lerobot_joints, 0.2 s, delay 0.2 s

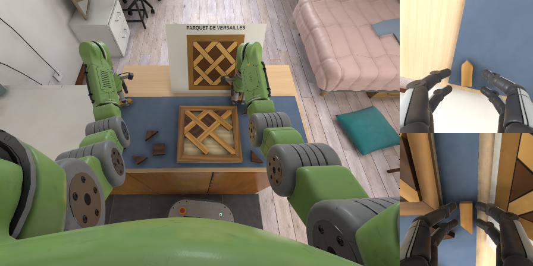R joints -8 47 -6 54 141 116 143, 644 -119 33, 0 0 -100, 100 10 0, 34, tips 19 -25 146, 18 25 147, -18 25 146, -18 -25 146. L joints 24 35 4 64 133 130 129, 575 414 53, 0 0 -100, -94 -33 0, 57, tips 18 37 147, 18 -37 147, -18 -36 147, -18 36 147. Torso joints 750. Base. Head 5 64. Camera 97 7 755, 43 4 -90, 9 -100 0
{"right_j1.pos": -7.9, "right_j2.pos": 46.9, "right_j3.pos": -5.9, "right_j4.pos": 53.6, "right_j5.pos": 141.1, "right_j6.pos": 116.3, "right_j7.pos": 143.4, "right_grip.pos": 27, "right_thumb_x.pos": 18.9, "right_thumb_y.pos": -25.3, "right_thumb_z.pos": 146.3, "right_index_x.pos": 18.4, "right_index_y.pos": 25.0, "right_index_z.pos": 146.7, "right_middle_x.pos": -18.4, "right_middle_y.pos": 25.2, "right_middle_z.pos": 146.1, "right_ring_x.pos": -18.4, "right_ring_y.pos": -25.1, "right_ring_z.pos": 146.4, "left_j1.pos": 23.6, "left_j2.pos": 35.0, "left_j3.pos": 4.4, "left_j4.pos": 64.0, "left_j5.pos": 133.2, "left_j6.pos": 129.5, "left_j7.pos": 129.0, "left_grip.pos": 45, "left_thumb_x.pos": 18.4, "left_thumb_y.pos": 36.7, "left_thumb_z.pos": 147.0, "left_index_x.pos": 18.4, "left_index_y.pos": -36.6, "left_index_z.pos": 146.7, "left_middle_x.pos": -18.4, "left_middle_y.pos": -36.0, "left_middle_z.pos": 146.9, "left_ring_x.pos": -18.4, "left_ring_y.pos": 36.4, "left_ring_z.pos": 146.7, "t1.pos": 749.9, "forward.pos": 0.0, "left.pos": 0.0, "turn_left.pos": 0.0, "pan.pos": 5.4, "tilt.pos": 64.3}

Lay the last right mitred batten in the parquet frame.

{"right_j1.pos": -7.9, "right_j2.pos": 46.7, "right_j3.pos": -5.8, "right_j4.pos": 53.9, "right_j5.pos": 141.0, "right_j6.pos": 116.4, "right_j7.pos": 143.3, "right_grip.pos": 20, "right_thumb_x.pos": 18.3, "right_thumb_y.pos": -21.2, "right_thumb_z.pos": 146.3, "right_index_x.pos": 18.4, "right_index_y.pos": 19.8, "right_index_z.pos": 146.7, "right_middle_x.pos": -18.4, "right_middle_y.pos": 21.2, "right_middle_z.pos": 146.1, "right_ring_x.pos": -18.4, "right_ring_y.pos": -20.1, "right_ring_z.pos": 146.4, "left_j1.pos": 23.6, "left_j2.pos": 35.0, "left_j3.pos": 4.4, "left_j4.pos": 64.0, "left_j5.pos": 133.2, "left_j6.pos": 129.5, "left_j7.pos": 129.0, "left_grip.pos": 46, "left_thumb_x.pos": 18.4, "left_thumb_y.pos": 36.9, "left_thumb_z.pos": 147.0, "left_index_x.pos": 18.4, "left_index_y.pos": -36.9, "left_index_z.pos": 146.7, "left_middle_x.pos": -18.4, "left_middle_y.pos": -36.9, "left_middle_z.pos": 147.0, "left_ring_x.pos": -18.4, "left_ring_y.pos": 37.0, "left_ring_z.pos": 146.8, "t1.pos": 749.9, "forward.pos": 0.0, "left.pos": 0.0, "turn_left.pos": 0.0, "pan.pos": 5.4, "tilt.pos": 64.3}
